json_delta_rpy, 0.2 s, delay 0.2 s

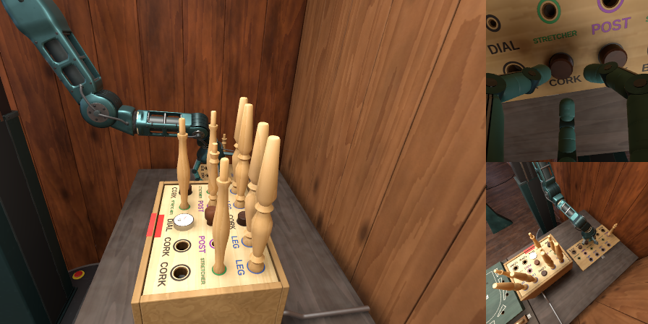R 517 81 76, 0 -1 -100, -63 -78 1, 40, tips 0 -28 152, 25 14 153, -25 14 152. Base. Camera 486 -723 557, 16 88 -44, 99 -14 8

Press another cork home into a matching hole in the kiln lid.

{"arm": {"position": {"x": 0.3, "y": 0.3, "z": -6.8}, "rotation": {"roll": 0.3, "pitch": 0.1, "yaw": 0.1}, "grip": 0.15, "thumb": {"thumb_x": 0.0, "thumb_y": 5.4, "thumb_z": -0.2}, "index": {"index_x": -3.8, "index_y": -2.2, "index_z": 0.1}, "middle": {"middle_x": 4.2, "middle_y": -2.3, "middle_z": -0.1}}}
